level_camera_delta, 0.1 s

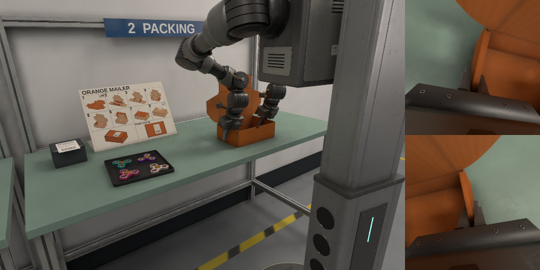R 289 394 1276, -23 90 36, 84 0 55, 8. L 98 408 1147, -22 92 32, 83 0 55, 9. Base. Camera 434, -1 32 95, 100 3 0

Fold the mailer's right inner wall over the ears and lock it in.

R501514501499500500492 L498505502503500502498 B500500500
